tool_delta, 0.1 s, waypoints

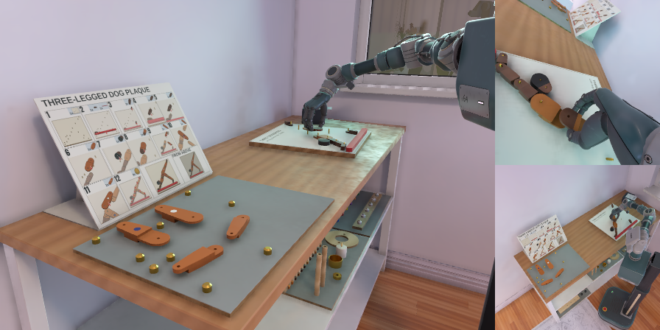R 273 308 1463, -1 100 0, -87 -1 -49, 33, tips 15 23 124, 24 70 125, 6 71 125, -10 43 56, -22 41 51. Base. Camera 368, 0 31 95, 100 0 0

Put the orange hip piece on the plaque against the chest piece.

R500501506501500500486t502523494i499489497m499488496r500500500l501499501 B500499500
